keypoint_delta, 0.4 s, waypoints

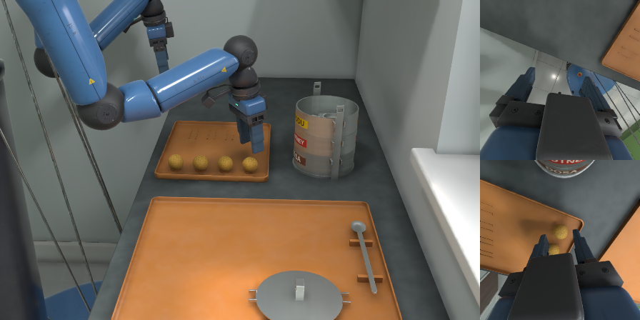R 30 593 1257, 12 99 6, 46 0 -89, 50. L -220 527 1655, 13 99 11, 13 9 -99, 94. Base. Camera 1494, 0 45 89, 100 0 0

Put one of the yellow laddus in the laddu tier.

R500554500499499501498500500 L500500500 B500500500
